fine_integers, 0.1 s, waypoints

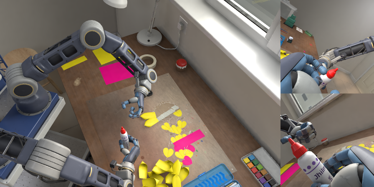R 680 93 856, -71 68 -19, 69 73 5, 24, tips 13 19 104, 17 56 106, 3 56 105, -11 56 102. L 654 175 938, -61 -79 -7, -80 60 6, 22, tips 13 -15 90, 14 -63 91, 5 -37 62, -9 -34 55. Camera 887 -334 1794, -19 58 -79, 95 31 0
68042,9268,85581,-6286,-16895,-5918,2418,1277,1902,10430,1739,5571,10566,314,5588,10498,-1075,5558,10214,65358,17485,93842,7910,-14812,6515,2232,1346,-1512,9023,1354,-6335,9150,530,-3674,6204,-852,-3397,5509

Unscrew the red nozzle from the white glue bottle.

67980,10101,85981,-5214,-15368,-6223,975,1409,3954,9861,1667,4327,10220,345,5192,10363,-1045,5452,10159,69927,13212,92342,5341,-15819,4769,2275,1281,-1493,9086,1323,-6390,9182,531,-3683,6204,-771,-3347,5518
